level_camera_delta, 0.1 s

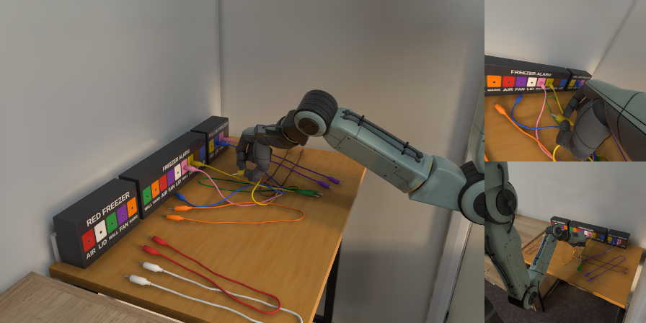R 7 432 873, -31 95 7, -35 -18 92, 0, tips 23 43 128, 25 67 130, 8 55 75, -14 52 68. Camera 494, 0 41 91, 100 0 0

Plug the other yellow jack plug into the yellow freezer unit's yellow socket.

R495500551506527501500t502510496i501490495m500500500r500500500
